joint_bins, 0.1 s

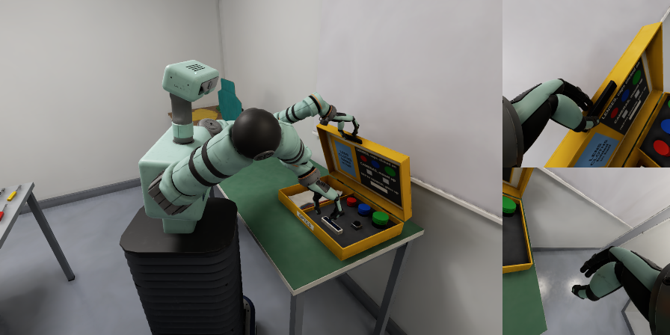R joints 134 55 -120 121 -124 81 -84, 473 -149 1063, 0 0 -100, 88 -48 0, 26, tips 13 20 104, 18 58 105, 4 59 105. L joints 74 52 -35 96 68 -101 81, 641 219 1168, 35 4 -94, -93 -9 -35, 21, tips 12 -22 104, 18 -56 105, 4 -56 105. Torso joints 260. Base. Camera 290 -789 1556, -5 89 -46, 100 3 -4

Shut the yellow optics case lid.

128 128 128 128 128 128 128 85 128 128 128 128 128 128 128 128 128 128 128 128 129 128 127 129 65 128 128 128 128 128 128 128 128 128 128 128 128 128
